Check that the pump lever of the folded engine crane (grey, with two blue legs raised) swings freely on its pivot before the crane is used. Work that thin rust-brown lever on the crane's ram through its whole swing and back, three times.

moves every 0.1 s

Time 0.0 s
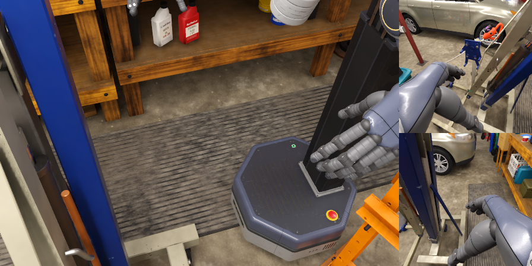C552 R475628445506576436400505496096t515488623i521606624m504606625r487607622l472604602e550613436 L551617341448582525553508584096t515512623i521394624m504394625r487393622l472396602e622648355

R501500502 L501500502
Lm500502500
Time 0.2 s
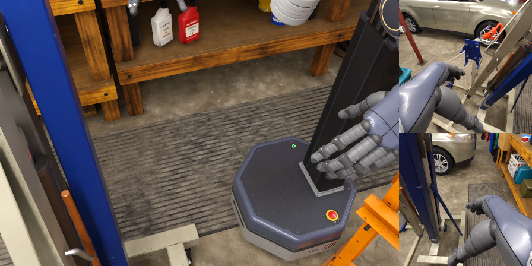C552 R475628445506576436400505496096t515488623i521606624m504606625r487607622l472604602e550613436 L551617341448582525553508584096t515512623i521394624m504394625r487393622l472396602e622648355

Li498500500m500519499r500511501l500502501
Li496500500m500544485r500542494l502524507
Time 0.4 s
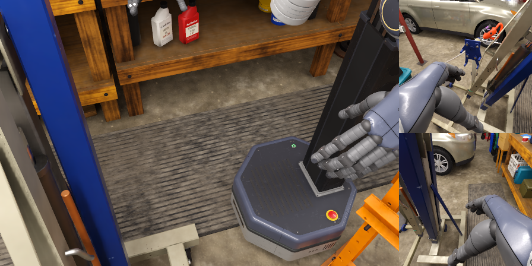C552 R475628445506576436400505496096t515488623i521606624m504606625r487607622l472604602e550613436 L551617341448582525553508584096t515512623i520394624m504406625r487400622l472398603e622648355

Li495500500m501555462r502564467l506554496
Lm502542456r503551448l507561468
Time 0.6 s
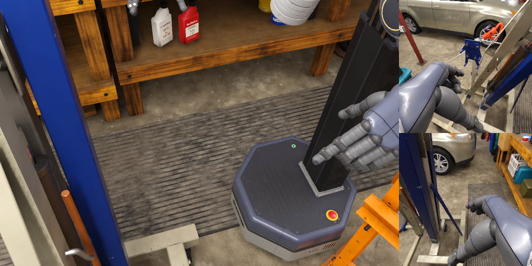C552 R475628445506576436400505496096t515488623i521606624m504606625r487607622l472604602e550613436 L551617341448582525553508584076t515512623i517395624m505447600r488449603l476437606e622648355

Li498500500m502518468r502524456l504538454
Lm501504487r501504479l502512463
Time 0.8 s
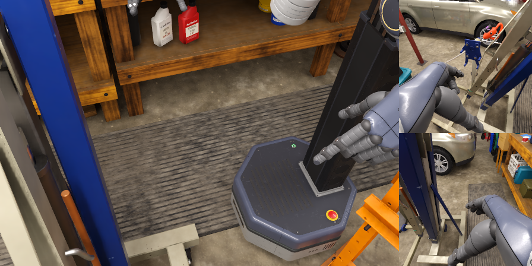C552 R475628445506576436400505496096t515488623i521606624m504606625r487607622l472604602e550613436 L551616341448582525553508584071t515512623i516396624m506456579r490460572l478462570e622648355

Lm501501494l500500483
Lt500499500i500501500m500500496r500499495l501500494
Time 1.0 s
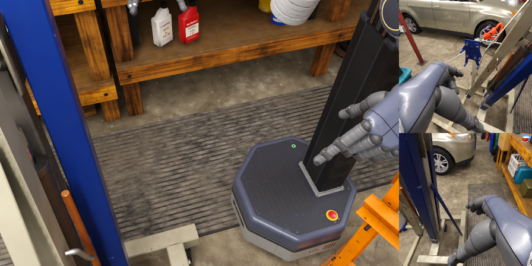C552 R475628445506576436400505496096t515488623i521606624m504606625r487607622l472604602e550613436 L551616341448582525553508584072t515512623i516395624m506456578r490461571l479461562e622648355

L497501502t500491501i500509501
L492504503500499501500t500487501i500512501
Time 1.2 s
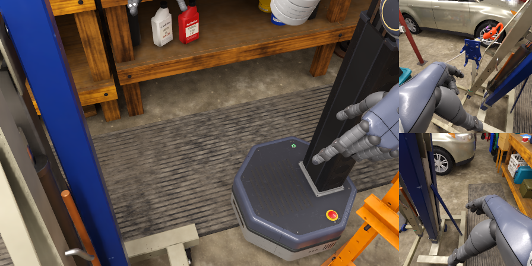C552 R475628445506576436400505496096t515488623i521606624m504606625r487607622l472604602e550613436 L550617341448582525553508584063t515507624i516401625m506456575r490460567l479461559e622648355

L486507503500497502500t500486499i499515495r500500499
L481510502500496503500t500488493i500514489
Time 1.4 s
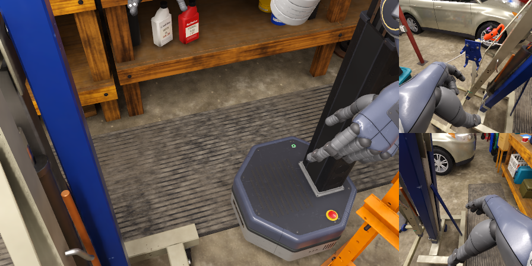C552 R475628445506576436400505496096t515488623i521606624m504606625r487607622l472604602e550613436 L548618341447581524551508585052t515500624i515408624m506456575r490460566l479461559e620650356

L474513502500496503500t500487486i501514483
L468516502500495504500t500489485i501511488
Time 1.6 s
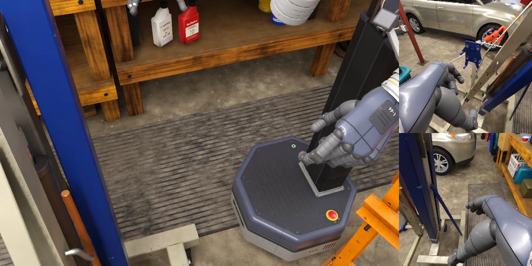C552 R475628445506576436400505496096t515488623i521606624m504606625r487607622l472604602e550613436 L540622341443579522548510587035t516489615i516421611m506456575r490460566l479461559e617653358

L463519503499494505500t501488489i501510494
L458522503499493505500t500495496i499499500e484521522
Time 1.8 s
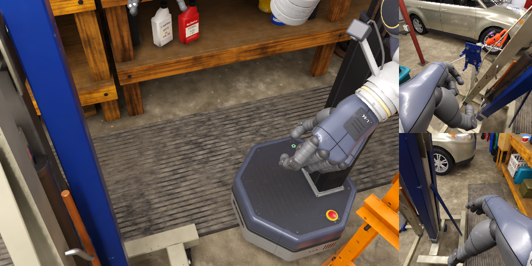C552 R475628445506576436400505496096t515488623i521606624m504606625r487607622l472604602e550613436 L534625341440578520545511589029t516484609i516425608m506456575r490460566l479461559e612657361

L455523502500492505500t501493497i501504498m500500498r500500498l500499499e484519522
L454523502500492506500t501496499i501503499m500500499r500500499l500499500e484518523
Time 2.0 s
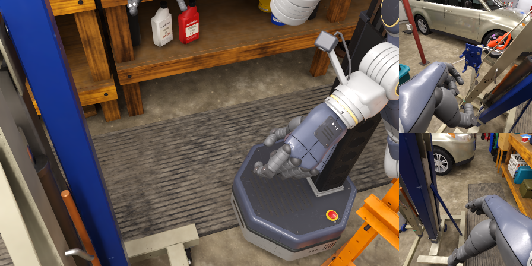C552 R475628445506576436400505496096t515488623i521606624m504606625r487607622l472604602e550613436 L522631341436575516538513592023t516480607i517426608m506456574r490460565l479461559e608661365

L454523502500492506500i501505499r500500501l500500501e484516522
L454524502500492506500t500498500m500500501r500500501e485512519
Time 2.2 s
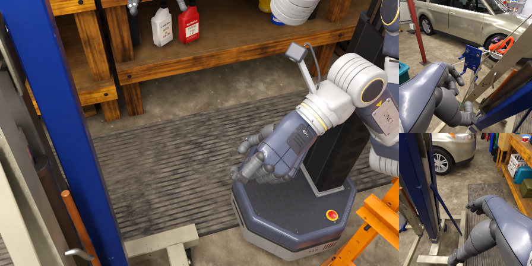C552 R475628445506576436400505496096t515488623i521606624m504606625r487607622l472604602e550613436 L514635341433573513534514593020t517478606i517429607m506456574r490460566l479461559e604664369

L453524501499492506500t500497499i501505499m500500499r500500499l500500499e486509515
L453523501499492506500t500491497i501511496m500500497r500500497l500500497e485506510
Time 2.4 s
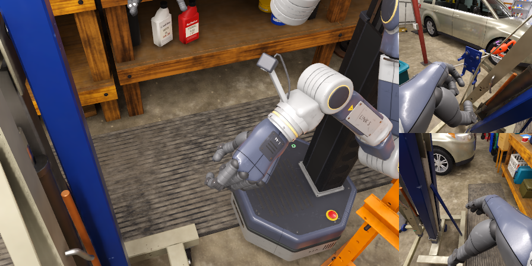C552 R475628445506576436400505496096t515488623i521606624m504606625r487607622l472604602e550613436 L501641340428569508526516595017t517476606i518432607m506456573r490460566l479461559e600666372

L453523501500492506500t500499500i500502500m500501500r500500499l501500500e484503506
L453523501500492506500t500502501i499495502m500500502r500500501l500500501e483500502
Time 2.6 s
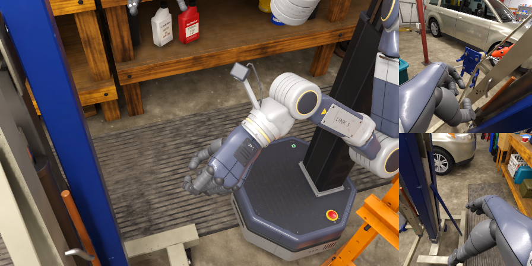C552 R475628445506576436400505496096t515488623i521606624m504606625r487607622l472604602e550613436 L490646340425566504520517596012t517473605i518435606m506457573r490460565l479461558e596666373

L453522501500492506500m500500502l500500502e480497499
L453522500500492506500e477495497
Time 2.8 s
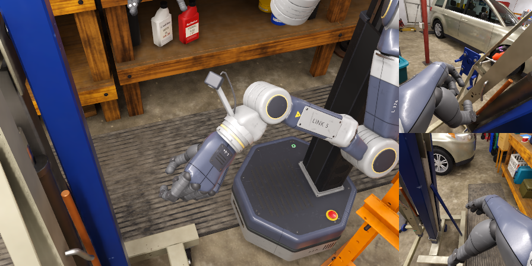C552 R475628445506576436400505496096t515488623i521606624m504606625r487607622l472604602e550613436 L483649340423564501516518597017t517475606i517430608m506456574r490460566l479461559e591666373

L455521499500492506500i500499500e476494495
L457518499500492506500t500501500e475492495
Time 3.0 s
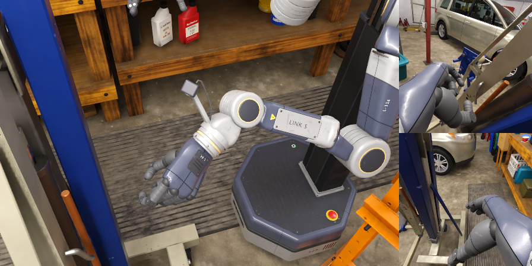C552 R475628445506576436400505496096t515488623i521606624m504606625r487607622l472604602e550613436 L470655339420560495508518598018t517476606i517429608m506456574r490460566l478461560e585664372

L462515499500493506500e475491496
L467514499500494505500
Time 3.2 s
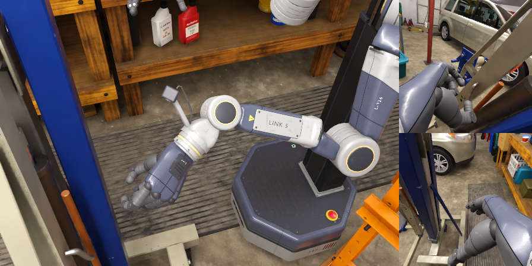C552 R474628445506576436400505496096t515488623i521606624m504606625r487607622l472604602e550613436 L462658339418557492503519598019t517477606i517429608m506456574r490460566l478461560e579662372

L472511498500495504500
L477508498500496503500
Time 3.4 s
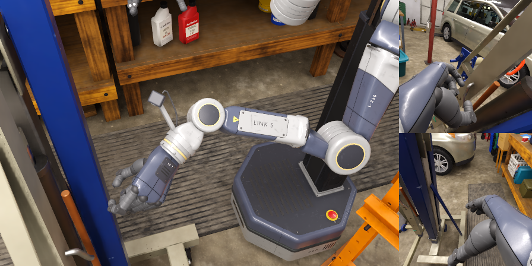C552 R475628445506576436400505496096t515488623i521606624m504606625r487607622l472604602e550613436 L456660338417554489500519598019t517477606i517429608m506456574r490460566l478461560e574661372

L483506499501497502500
L488505500501498502500
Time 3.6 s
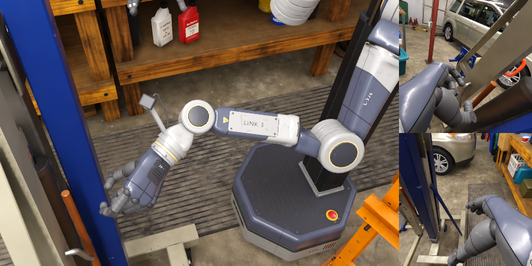C552 R475628445506576436400505496096t515488623i521606624m504606625r487607622l472604602e550613436 L452661338416553488497518598019t517477606i517429608m506456574r490460566l478461560e570659372

L494502500500498501500
L498501501
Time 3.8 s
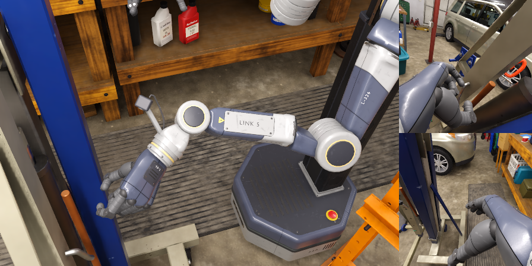C552 R475628445506576436400505496096t515488623i521606624m504606625r487607622l472604602e550613436 L451662338416553487496518598019t517477606i517429608m506456574r490460566l478461560e568658372

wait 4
L501500502
hold
hold
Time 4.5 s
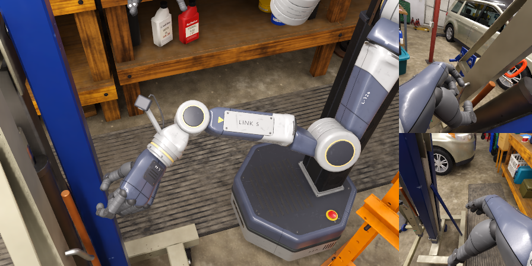C552 R475628445506576436400505496096t515488623i521606624m504606625r487607622l472604602e550613436 L451662338416553487496518598019t517477606i517429608m506456574r490460566l478461560e568658372

L500500502
L493502501
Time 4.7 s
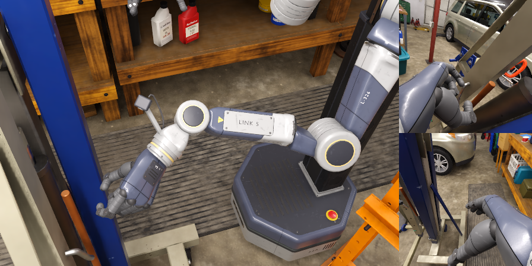C552 R475628445506576436400505496096t515488623i521606624m504606625r487607622l472604602e550613436 L450662338416553487496518598019t517477606i517429608m506456574r490460566l478461560e568658372

L485505500
L478507500
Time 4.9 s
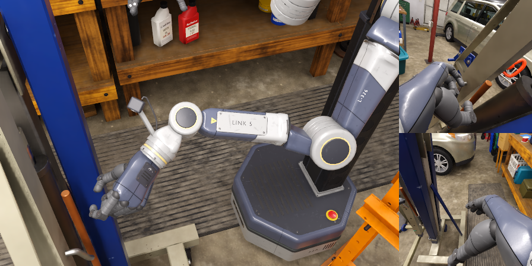C552 R475628445506576436400505496096t515488623i521606624m504606625r487607622l472604602e550613436 L446663337416553487496518598019t517477606i517429608m506456574r490460566l478461560e565657372

L474508499
L476507499e480484496
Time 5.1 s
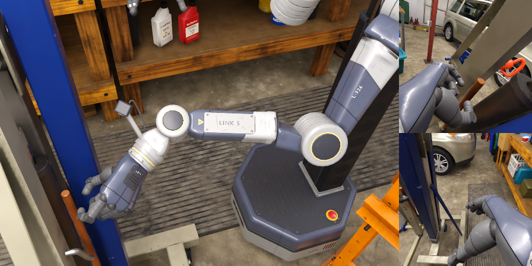C552 R474628445506576436400505496096t515488623i521606624m504606625r487607622l472604602e550613436 L440665337416553487496518598019t517477606i517429608m506456574r490460566l478461560e560654372

L480506500
L485505500
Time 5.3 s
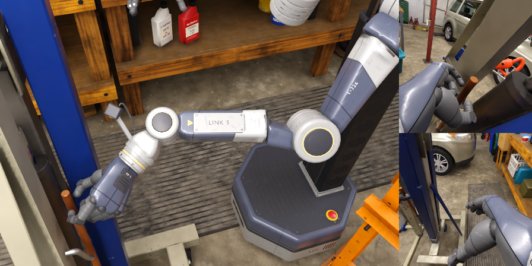C552 R474628445506576436400505496096t515488623i521606624m504606625r487607622l472604602e550613436 L436666336416553487496518598019t517477606i517429608m506456574r490460566l478461560e556650372

L490504501
L496502501
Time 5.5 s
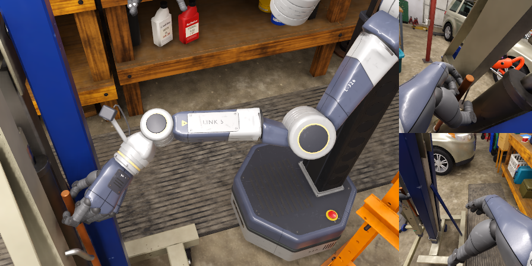C552 R475628445506576436400505496096t515488623i521606624m504606625r487607622l472604602e550613436 L434667336416553487496518598019t517477606i517429608m506456574r490460566l478461560e553649373

L500500501
Lm500500501
Lt501495500i501505500
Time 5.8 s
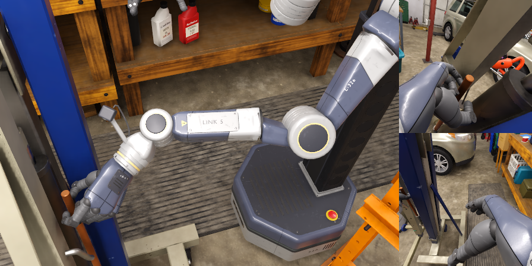C552 R475628445506576436400505496096t515488623i521606624m504606625r487607622l472604602e550613436 L434667336416553487496518598019t517477606i517429608m506457574r490460566l478461560e553648373

L500500501
Li500505500
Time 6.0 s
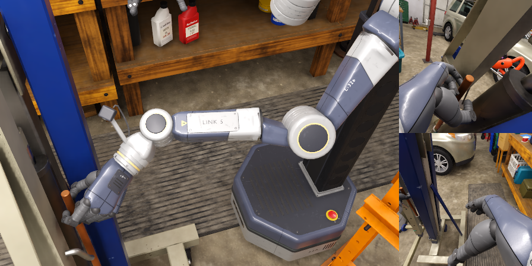C552 R475628445506576436400505496096t515488623i521606624m504606625r487607622l472604602e550613436 L434667336416553487496518598013t517473606i518433608m506457574r490460566l478461560e553648373

Lt500498500i500505500
Li500505500
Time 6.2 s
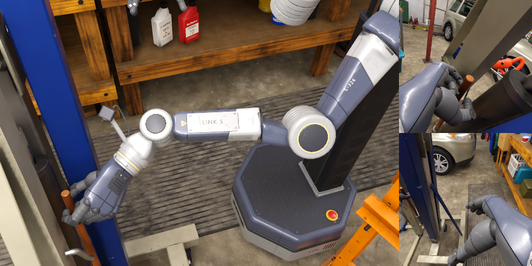C552 R475628445506576436400505496096t515488623i521606624m504606625r487607622l472604602e550613436 L434667336416553487496518598010t518471606i518436608m506457574r490460566l478461560e553648373

L500500502t500498500i500501500
Lt500497500
Lt500496500i500499499
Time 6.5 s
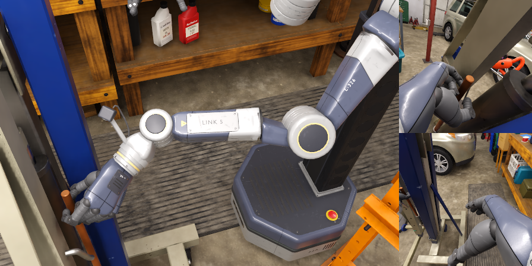C552 R475628445506576436400505496096t515488623i521606624m504606625r487607622l472604602e550613436 L434667336416553487496518598009t518470606i518436608m506457574r490460566l478461560e553648373

Lt500496500
Lt500497500
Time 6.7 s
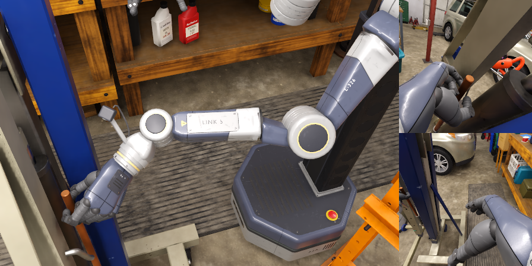C552 R475628445506576436400505496096t515488623i521606624m504606625r487607622l472604602e550613436 L434667336416553487496518598007t518468607i518435608m506457574r490460566l478461560e553648373

Lt500498500
Lt500498500
hold
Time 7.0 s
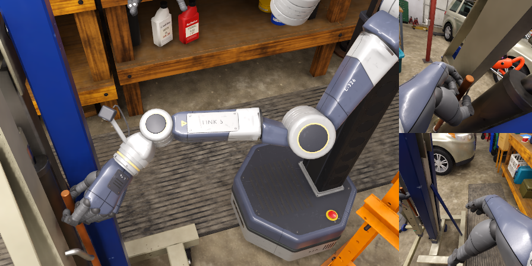C552 R475628445506576436400505496096t515488623i521606624m504606625r487607622l472604602e550613436 L434667336416553487496518598004t518465607i518435608m506457574r490460566l478461560e553648373

Lt500498500
Lt500501500
Lt500499498i501504498m500500499r500500499l501500499
Lt501493495i502510496m500500497r500500497l501500497
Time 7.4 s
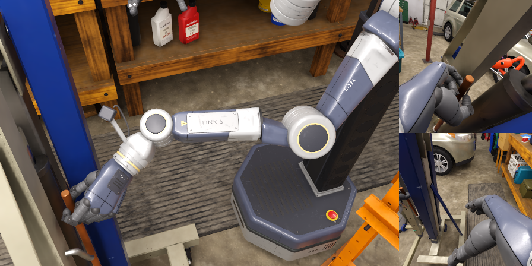C552 R475628445506576436400505496096t515488623i521606624m504606625r487607622l472604602e550613436 L434667336416553487496518598003t518464606i518436607m506456573r490460565l479461559e553648373

Lt502487492i503515492
Lt502487493i503515492m500500497r500500497l501500497
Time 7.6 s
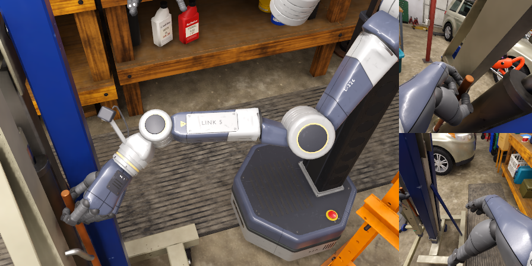C552 R474628445506576436400505496096t515488623i521606624m504606625r487607622l472604602e550613436 L434667336416553487496518598000t518462604i519439606m506456571r490460563l479461557e553648373

Lt501487493i502514492m500500497r500500497l501500497
Lt501488494m500500497
